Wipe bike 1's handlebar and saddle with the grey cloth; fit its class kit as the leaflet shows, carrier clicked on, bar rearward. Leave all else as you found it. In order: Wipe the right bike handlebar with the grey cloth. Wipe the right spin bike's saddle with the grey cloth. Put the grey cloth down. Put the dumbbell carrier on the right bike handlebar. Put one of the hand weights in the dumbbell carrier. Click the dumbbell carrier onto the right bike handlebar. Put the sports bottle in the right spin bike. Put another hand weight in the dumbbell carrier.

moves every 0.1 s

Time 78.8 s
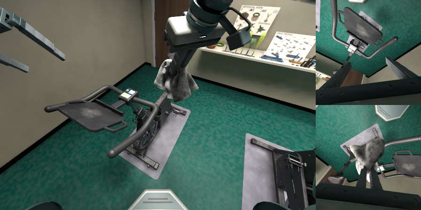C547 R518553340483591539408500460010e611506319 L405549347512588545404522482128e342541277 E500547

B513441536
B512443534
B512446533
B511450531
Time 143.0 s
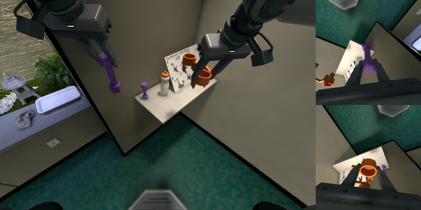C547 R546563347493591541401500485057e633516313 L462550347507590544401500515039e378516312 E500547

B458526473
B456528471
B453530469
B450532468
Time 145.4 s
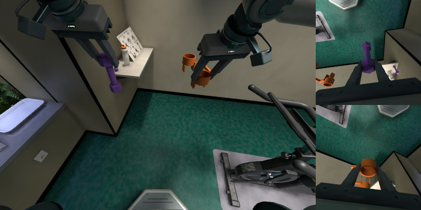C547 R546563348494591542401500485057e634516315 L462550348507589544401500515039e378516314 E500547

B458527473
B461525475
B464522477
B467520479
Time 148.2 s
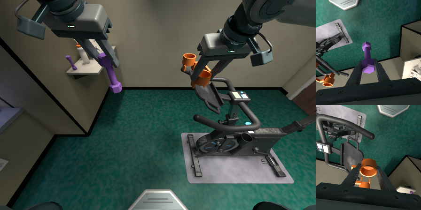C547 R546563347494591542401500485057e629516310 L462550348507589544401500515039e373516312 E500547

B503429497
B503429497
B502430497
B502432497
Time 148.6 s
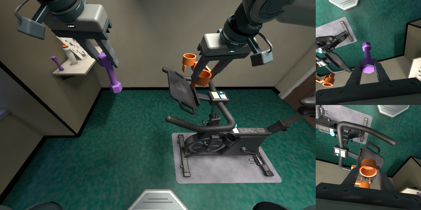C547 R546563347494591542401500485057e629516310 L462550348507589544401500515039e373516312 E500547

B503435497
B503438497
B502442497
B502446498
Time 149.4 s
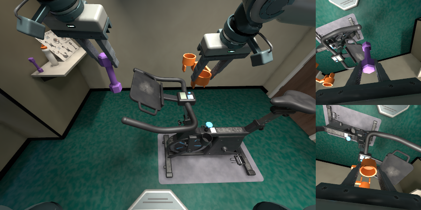C547 R546563347493591542401500485057e630516310 L462549348507589544401500515039e375516312 E500547

B501473499
B501480499
B501487499
B500493500
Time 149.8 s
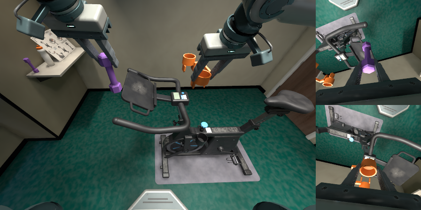C547 R546563347493591542401500485057e632516310 L462549348507589544401500515039e376516312 E500547

hold
hold
hold
hold
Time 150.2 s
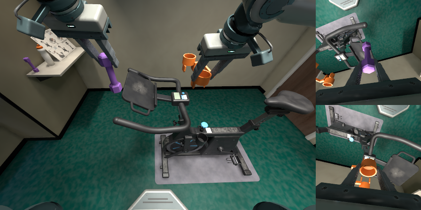C547 R546563347494591542401500485057e634516310 L462550348507589544401500515039e378516312 E500547

hold
R498518508500502500500
R494538518501504500500
R490553526500506500500
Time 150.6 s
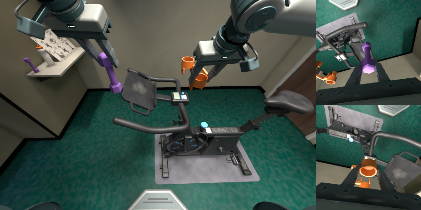C547 R545571351495591542401500487057e632519313 L462549348507589544401500515039e377516312 E500547

R489558529501507500500
R490559529501507500500
R491558527501507500500e484533522
R492554522501505500500e487531518
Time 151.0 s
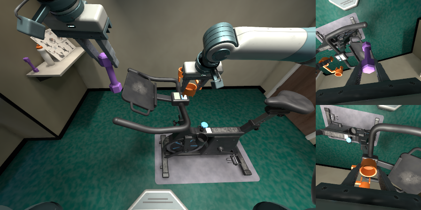C547 R541591361499591542400500496057e627530320 L462550347507589544401500515039e378516312 E500547

R494549516501504500500e490529514
R496544509e494528510
R499539503e498524506
R500531500e499521504
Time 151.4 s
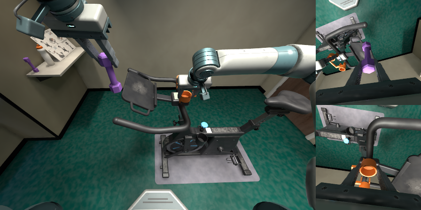C547 R540606364500591542400500498057e624538324 L462550347507589544401500515039e378516312 E500547

R500523499
R500516500
R500512501
R500510502
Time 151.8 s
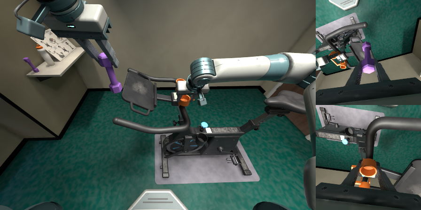C547 R540612365500591542400500498057e624543325 L462550347507589544401500515039e378516312 E500547

R500509502
R500509501
R501509499
R501509498
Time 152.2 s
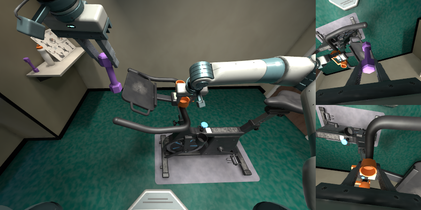C547 R540615366499591542400500498057e624546325 L462550347507589544401500515039e378516312 E500547

R501509497
R501509496
R501510495
R502511497
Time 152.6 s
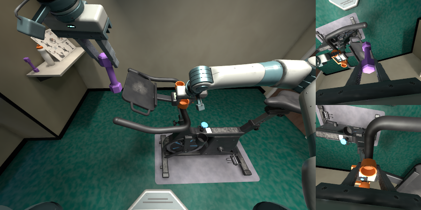C547 R540617365499590544400500498057e625548326 L462550348507589544401500515039e378516312 E500547

R502514497
R502514497
R502514498
hold
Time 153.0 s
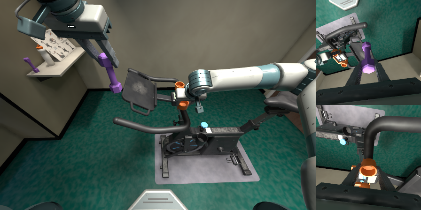C547 R540620366499590545400500498057e624550326 L462550348507589544401500515039e378516313 E500547

R502511498
hold
hold
R503506498
R503503498497500500525
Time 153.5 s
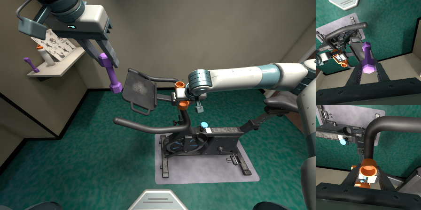C547 R540620366499590544400500498058e624550326 L462550348507589544401500515039e378516313 E500547

R502502498
R501499498e500495500
hold
R501495498
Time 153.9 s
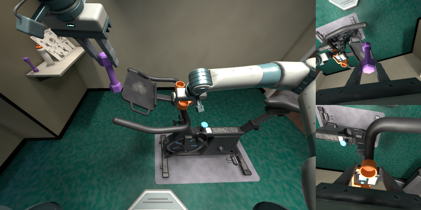C547 R540620365499591542400500498082e624549325 L462549348507589544401500515039e378516312 E500547

R500483498
R500470499
R500462503500500500497
R500462510
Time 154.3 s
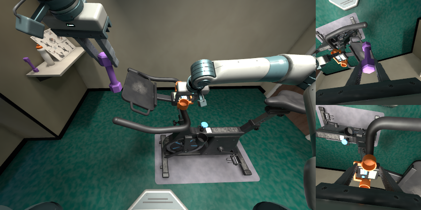C547 R540613365499591542400500498079e625544325 L462549347507589544401500515039e378516312 E500547

R499473527500500500490
R499485544500500500479e490493506
R499494557e484499510
R499498562500500500489e481501512
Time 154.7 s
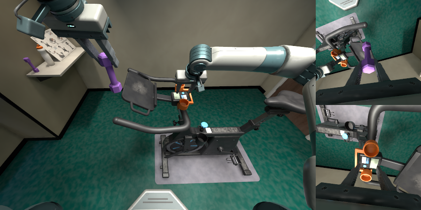C547 R540606380499591541400500498047e622541326 L462549348507589544401500515039e378516312 E500547

R498499564501500500500e478505514
R499499562501500500495e477505514
R499502551
R499506537
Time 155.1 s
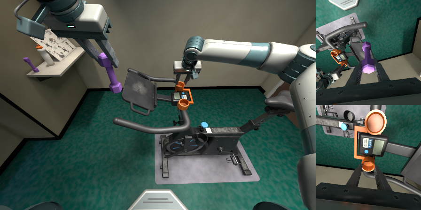C547 R539607399499591541400500498042e615542330 L462550347507589544401500515039e378516312 E500547

R500510522
R500512510
R501514503
R501515500
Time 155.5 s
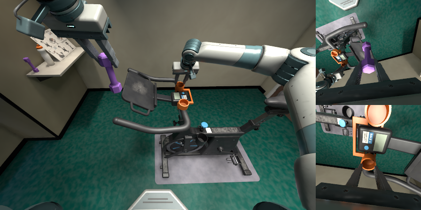C547 R539610404499591542400500498042e613545332 L462550347507589544401500516039e378516312 E500547

R502516499
R502519499
R503515498
R503511497
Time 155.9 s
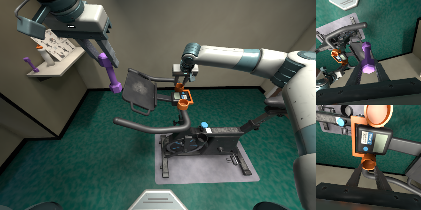C547 R539613405498590543400499498042e613547332 L462550348507589544401500515039e378516312 E500547

hold
hold
hold
R503496497
R503481497e496486501
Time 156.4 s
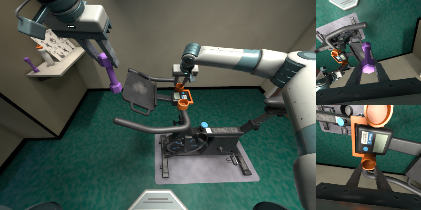C547 R539613405498590543400499498042e613547332 L462550348507589544401500515039e378516313 E500547

R504468494
R505459489500501499505 L504497499
R510460476 L518502509500502500500
R514464465500501500505 L535509522500505500500
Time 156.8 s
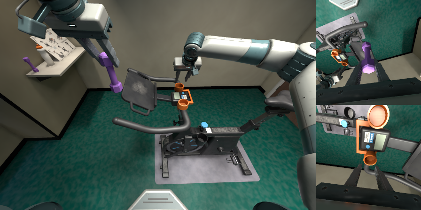C547 R540602401500591542400500498047e615540330 L463550348507589544401500516039e379516313 E500547

R520470455 L549514534500506500500
R524474450500501500505e532484477 L556516538500507500500
R525475446e532483475 L557516539501507500500
R524474444500501500505 L556516537501507500500
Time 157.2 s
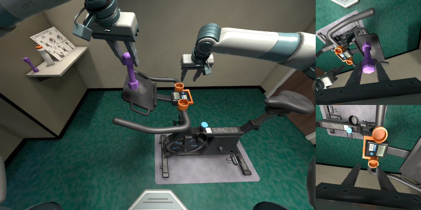C547 R546594388500590543400500499057e625534323 L478555359510590543403500522039e392519324 E500547

R523474442499501500500 L555515537501508500500
R523475442499501500505 L554516537501508500500
R523475443 L555516538501507500500
R523476444499501500505 L555516539501507500500
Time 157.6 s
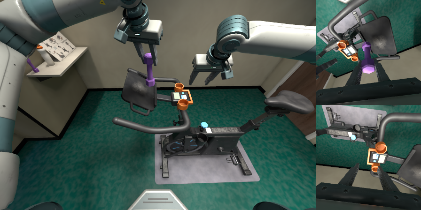C547 R555584367500590543400500500067e636530313 L498562374513590542405499532039e408523333 E500547

R523475444e524487470 L555515539501507499500
R523475443499502500505e524485468 L555515538501507499500
R523475443e523485466 L554516538501507500500
R521476446 L554515538501507500500
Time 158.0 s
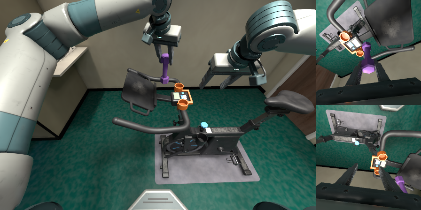C547 R563576349500590543400500502077e644525302 L517568387517590541408500539039e425527339 E500547

R515483461 L554515538501508500500
L552516538501507499500
L546518534501507499500
L536522528501505499500
